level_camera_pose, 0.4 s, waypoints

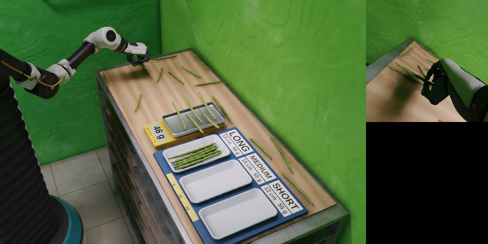R -174 891 1430, 19 98 9, 89 -21 41, 0, tips 18 35 106, 19 54 108, 7 43 67, -10 41 60, -22 40 54. Base. Camera 966, 0 65 76, 100 0 0
R456723608519598509589479541000t500500500i500500500m500500500r500500500l500500500 B500500500

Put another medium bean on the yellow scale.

R456720608519598509589479541000t500503499i500497498m500501499r500501500
